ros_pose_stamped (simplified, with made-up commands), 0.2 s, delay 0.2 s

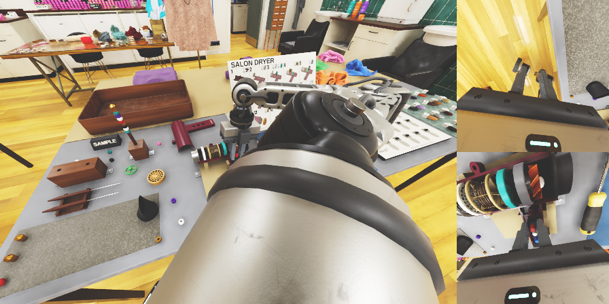R 204 -392 70, 0 17 -98, -72 -69 -12, 18. L 367 154 122, 0 0 -100, 25 -97 0, 27. Base. Head -64 47. Camera 75 -71 456, 30 -61 -73, -90 -44 0
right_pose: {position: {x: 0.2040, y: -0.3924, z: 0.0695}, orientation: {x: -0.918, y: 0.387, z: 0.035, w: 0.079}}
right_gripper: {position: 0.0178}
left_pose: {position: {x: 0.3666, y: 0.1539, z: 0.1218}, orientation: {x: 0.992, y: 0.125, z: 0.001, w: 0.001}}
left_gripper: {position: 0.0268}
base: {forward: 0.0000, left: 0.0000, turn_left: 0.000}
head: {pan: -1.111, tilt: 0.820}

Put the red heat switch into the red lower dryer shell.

right_pose: {position: {x: 0.2049, y: -0.3932, z: 0.0659}, orientation: {x: -0.918, y: 0.387, z: 0.035, w: 0.079}}
right_gripper: {position: 0.0000}
left_pose: {position: {x: 0.3666, y: 0.1539, z: 0.1216}, orientation: {x: 0.992, y: 0.125, z: 0.002, w: 0.002}}
base: {forward: -0.0001, left: 0.0000, turn_left: 0.000}
